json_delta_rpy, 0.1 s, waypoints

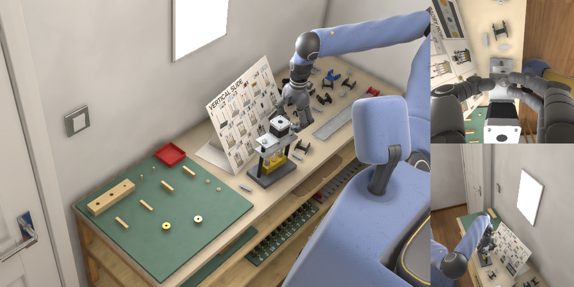R 549 -408 1051, -4 1 -100, -100 8 4, 21, tips 0 -24 158, 15 19 160, -15 20 160. Base. Camera -219 916 2334, 47 -56 -68, -73 -69 6

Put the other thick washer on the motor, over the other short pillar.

{"arm": {"position": {"x": -0.5, "y": -0.3, "z": 13.4}, "rotation": {"roll": 0.1, "pitch": 0.5, "yaw": -0.3}, "thumb": {"thumb_x": 0.0, "thumb_y": -0.6, "thumb_z": 0.7}, "index": {"index_x": 0.0, "index_y": 0.3, "index_z": 0.1}, "middle": {"middle_x": 0.0, "middle_y": -0.2, "middle_z": 0.2}}}
